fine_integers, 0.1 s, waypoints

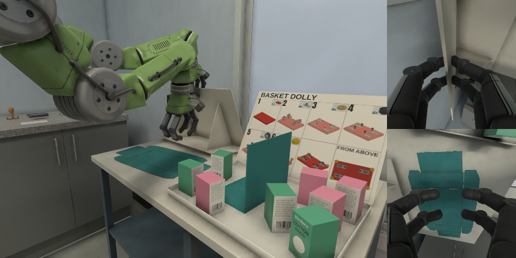R 500 -37 129, 11 16 -98, -98 -14 -13, 30, tips 18 -24 131, 18 22 131, -18 23 131, -18 -22 131. L 758 159 250, 48 31 -82, -87 6 -49, 0, tips 18 4 146, 18 -8 146, -18 -7 146, -18 6 145. Base. Camera 51 -587 320, 66 72 -23, 73 -68 -1
50035,-3665,12914,-22374,19143,321,2987,1843,-2351,13119,1842,2235,13062,-1842,2274,13061,-1842,-2243,13079,75827,15892,25018,-18149,17747,-1729,0,1842,409,14623,1842,-848,14570,-1842,-718,14579,-1842,556,14548,0,0,0

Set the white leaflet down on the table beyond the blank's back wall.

49936,-3666,12862,-22370,19143,319,2974,1843,-2342,13100,1842,2249,13015,-1842,2291,13047,-1842,-2343,13065,74849,15898,24429,-18056,17839,-1787,0,1754,-1646,13497,1842,2427,12229,-1842,2320,12594,-1842,-1816,13220,-85,51,3
